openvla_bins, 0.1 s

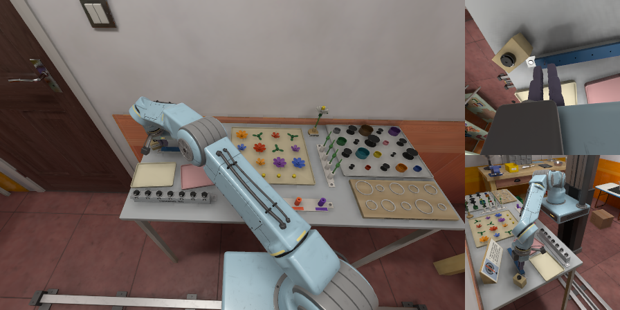R -292 -51 870, 1 49 87, 100 3 -2, 8. Base. Camera 697, 0 -63 -77

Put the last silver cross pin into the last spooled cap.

129 129 129 128 128 128 32 128 128 128
